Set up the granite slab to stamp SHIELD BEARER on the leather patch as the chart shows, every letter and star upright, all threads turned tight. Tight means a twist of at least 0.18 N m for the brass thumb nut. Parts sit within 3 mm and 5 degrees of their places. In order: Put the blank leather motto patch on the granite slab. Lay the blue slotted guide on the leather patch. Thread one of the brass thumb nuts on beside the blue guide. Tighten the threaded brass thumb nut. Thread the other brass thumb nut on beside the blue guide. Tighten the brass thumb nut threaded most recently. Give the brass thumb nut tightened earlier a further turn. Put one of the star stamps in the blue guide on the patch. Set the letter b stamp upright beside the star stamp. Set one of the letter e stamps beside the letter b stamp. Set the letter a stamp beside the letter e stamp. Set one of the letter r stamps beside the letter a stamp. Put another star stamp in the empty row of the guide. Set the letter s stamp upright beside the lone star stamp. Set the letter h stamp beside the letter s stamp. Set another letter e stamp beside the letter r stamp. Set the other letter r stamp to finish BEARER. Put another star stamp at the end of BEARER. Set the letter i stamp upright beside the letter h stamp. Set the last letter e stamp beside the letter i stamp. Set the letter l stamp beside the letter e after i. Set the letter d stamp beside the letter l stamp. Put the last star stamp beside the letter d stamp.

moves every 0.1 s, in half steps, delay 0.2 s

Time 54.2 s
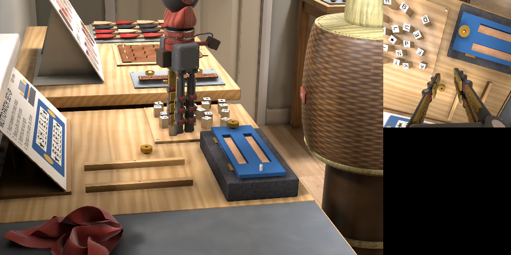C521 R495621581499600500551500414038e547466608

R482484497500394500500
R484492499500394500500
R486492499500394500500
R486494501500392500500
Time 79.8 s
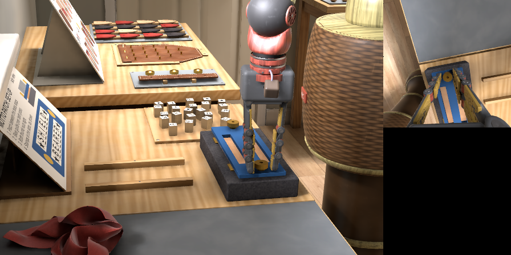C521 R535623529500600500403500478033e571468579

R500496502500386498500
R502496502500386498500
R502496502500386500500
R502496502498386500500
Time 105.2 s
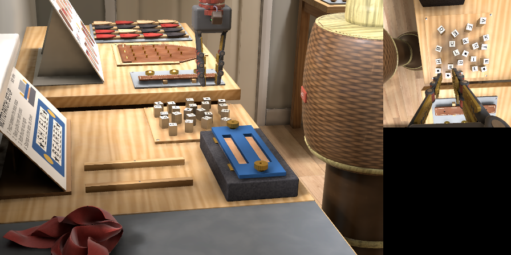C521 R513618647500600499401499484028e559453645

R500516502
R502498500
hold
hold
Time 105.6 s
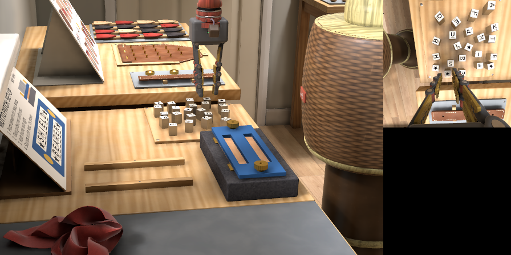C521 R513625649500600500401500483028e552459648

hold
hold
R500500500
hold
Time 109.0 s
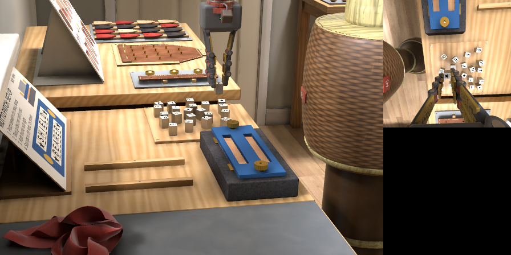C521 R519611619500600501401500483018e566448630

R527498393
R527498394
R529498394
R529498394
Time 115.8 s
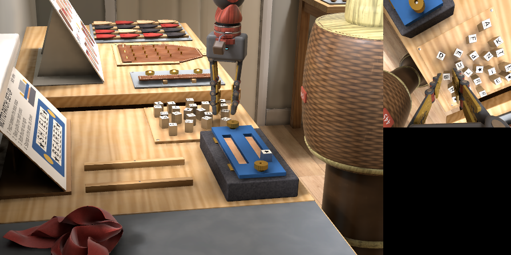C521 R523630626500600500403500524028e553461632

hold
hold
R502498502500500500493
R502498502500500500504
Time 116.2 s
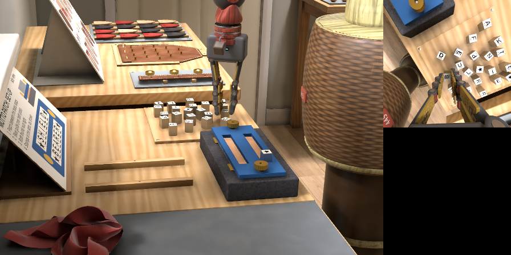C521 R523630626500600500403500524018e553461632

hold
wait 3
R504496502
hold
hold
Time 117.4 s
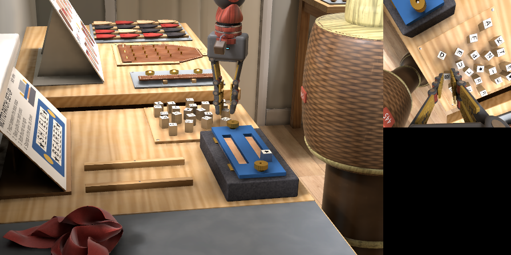C521 R523626626500600500403500524018e558456632

R509440449500432498500
R511472433500412498500
R512492425500400498500
R514496425498398498500
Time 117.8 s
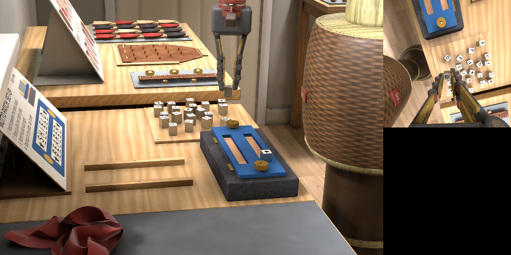C521 R525612620499600501400499497018e568448631

R514496427498398498500
R514496427498398498500
R514498425498398498500
R514498425496398498500
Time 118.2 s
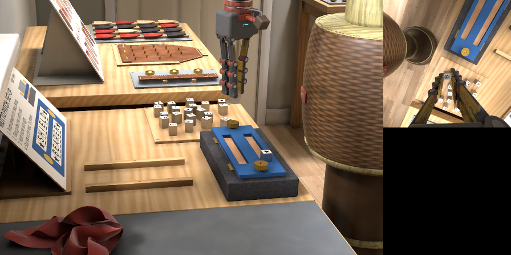C521 R527611604500600502428501431018e570448622

R514498425496398498500
R514498425498398498500
R514498425498398498500
R514498423498398500500
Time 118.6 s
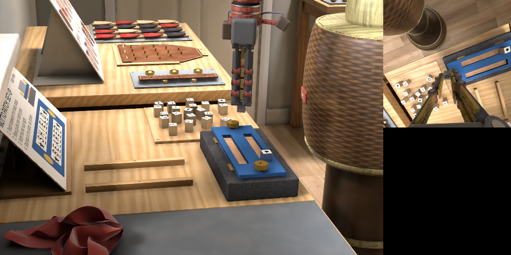C521 R530611588500600501494501400018e571449614

R514498425498398500500
R514496425498398498500
R514496425498398498500
R514498425498400498500
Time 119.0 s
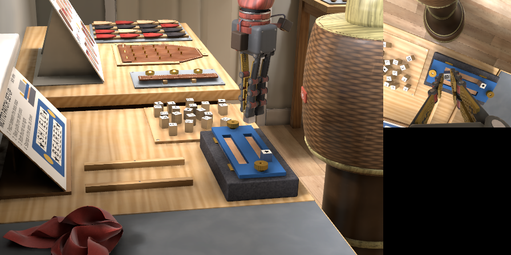C521 R533612572499600501563501422018e573451605

R514500427498400498500
R515504431498404498500
R510522453498434500500
R505538478498468500500
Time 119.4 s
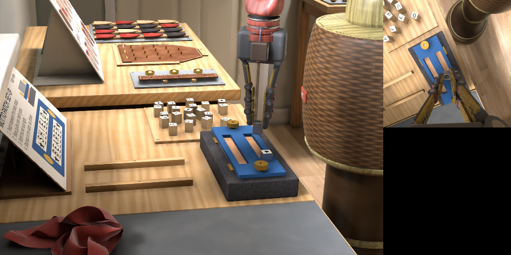C521 R536612554500600501600500495018e574455595

R504530496498488500500
hold
hold
hold
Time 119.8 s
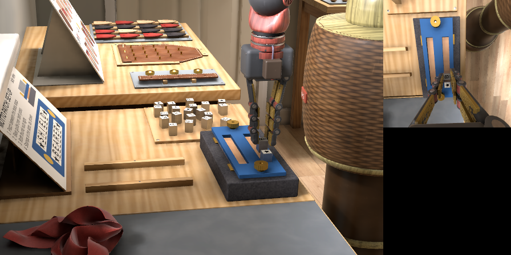C521 R537618549500600501598500518018e573459591

hold
hold
R500500502500500498500
R502504502
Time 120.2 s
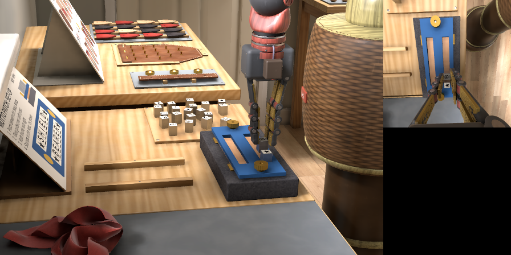C521 R537618549500600500598500518018e573459591

R502506502498500498500
R502506502
R502504502
R506502500500498500500
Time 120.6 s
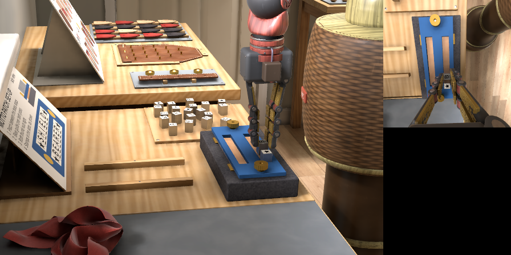C521 R537620549501600500598499518018e571460590

R507500490
R507498482
R505498484
R502500492500502498500
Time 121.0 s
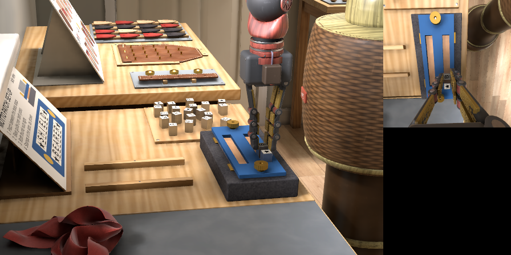C521 R537621548501600500598499519018e571461589

R500502500
R500500502
R502502502
hold
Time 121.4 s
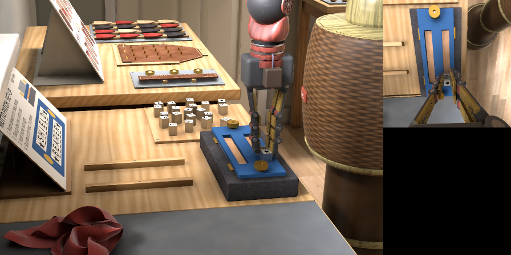C521 R538621545502600500598498518018e571462588

hold
R502502502500500500510
hold
hold
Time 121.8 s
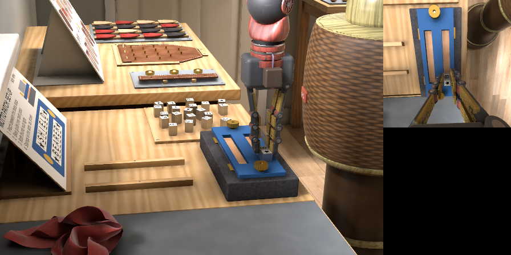C521 R538621545502600500598498518018e571462588

hold
hold
hold
R499484510500504502500
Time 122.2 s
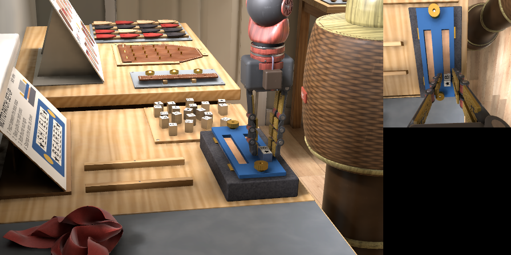C521 R538622545502600500598498518028e571463587

R493466522500510504500
R484460547500518504496
R474476577500528502500
R467492596500536500500
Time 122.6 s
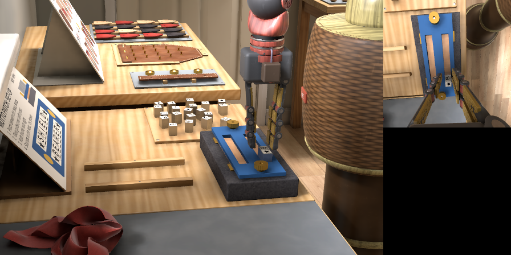C521 R536618548500600500599500513028e572460590

R463498600500538500500
R463498600502538500500
R465496600502538500500
R467496600502540502500
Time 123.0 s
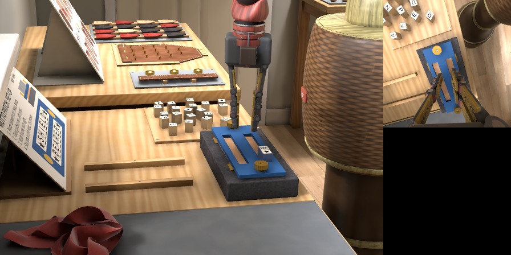C521 R528616571500600499599499484024e567456603

R467496600502540502500
R465496600502538502500
R465498602502538500500
R465502600502538500500
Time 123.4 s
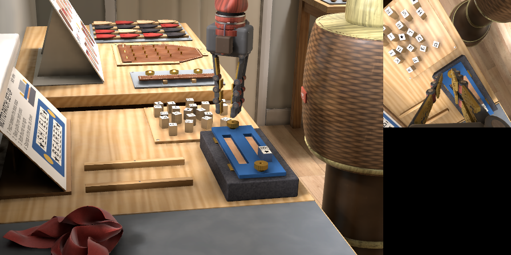C521 R521616589500600499592500460024e564454612

R465508598504538500500
R472524578504530502500
R486548543502518502500
R497548516
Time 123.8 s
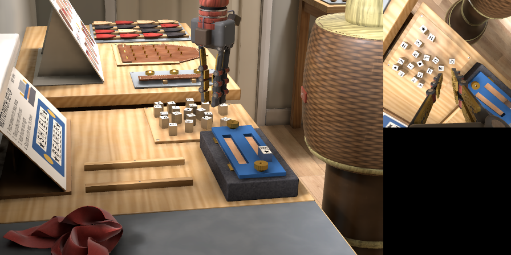C521 R513618609501600499577499436024e558455623

R500526504
hold
hold
hold
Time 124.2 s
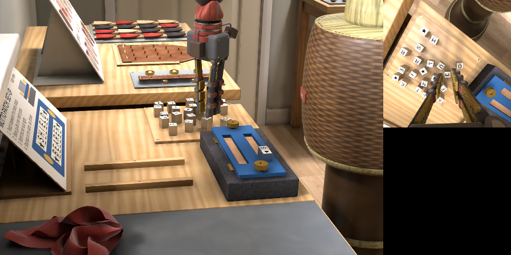C521 R511626613500600500574500433024e552461625

hold
hold
R500496500
R500496500
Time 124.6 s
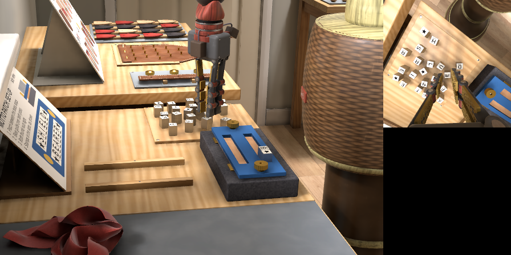C521 R511626613500600500574500433024e552461625

hold
hold
R502506500
R502514498
R502518500
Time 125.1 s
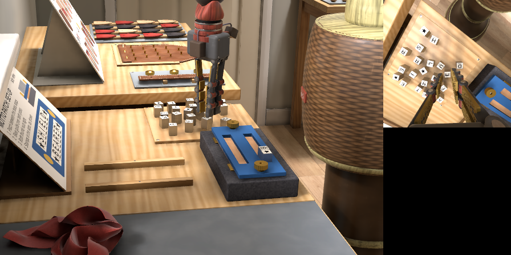C521 R511625612500600500574500433024e552461625

R500514500500500500489
R500508502
hold
R502498502
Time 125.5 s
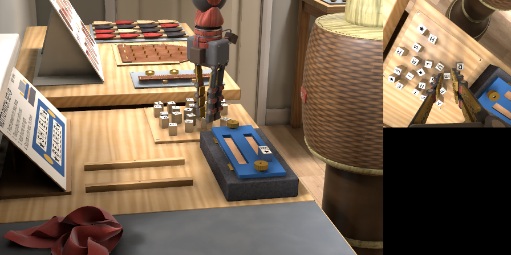C521 R511630612500600500574500433024e549464623

hold
hold
R502498502500500500493
R502498502500500500504
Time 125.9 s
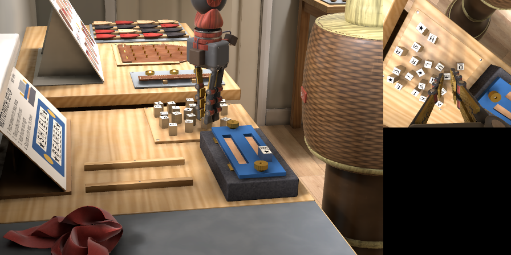C521 R511630612500600500574500433019e549464623

hold
hold
R502466502
R502432500
R505408486500494502500
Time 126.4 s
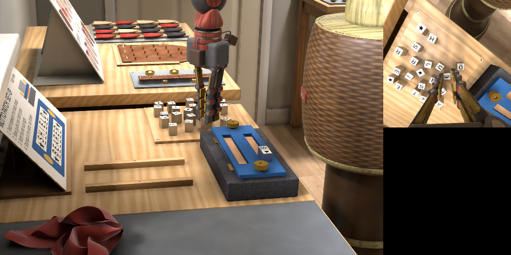C521 R511630612500600500574500433018e549464623

R516410467500486500500
R527438439500472498500
R538472414500460498500
R543494402500456498500
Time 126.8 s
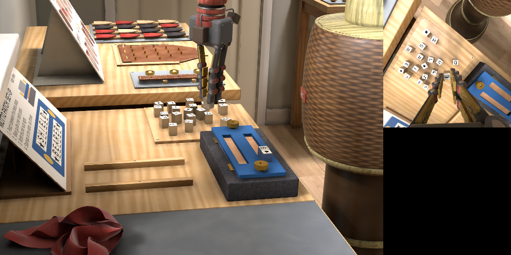C521 R513614609499600500577501436018e560453624

R543496400498454498500
R545496400498454498500
R545496400496454500500
R545498400496454500500
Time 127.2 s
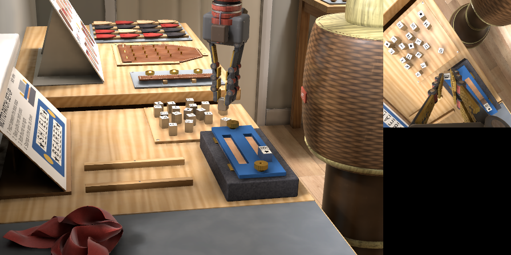C521 R522611587500600502594501466018e568451612

R545498402498454498500
R545500402498454498500
R541504404498458498500
R529524436498470498500
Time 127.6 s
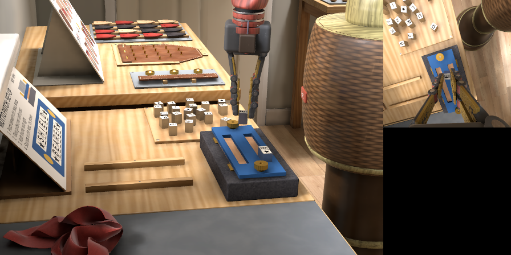C521 R530611568499600501600501495018e572452603

R514538469
R506530494496496500500
R502510500498498500500
hold
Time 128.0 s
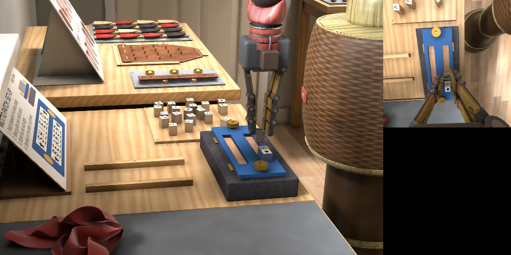C521 R536617554500600501599500516018e572458593

hold
hold
hold
R502502502500500506500
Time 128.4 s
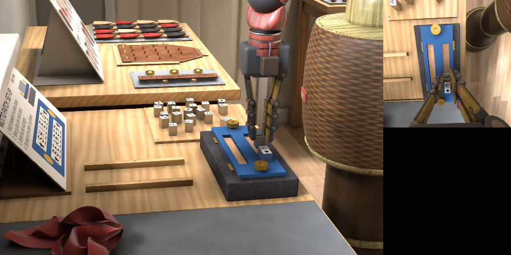C521 R537618554500600500599500517018e572458593

R502506500501502510500
R504506500498502508500
R502504500
R502504502500498502500
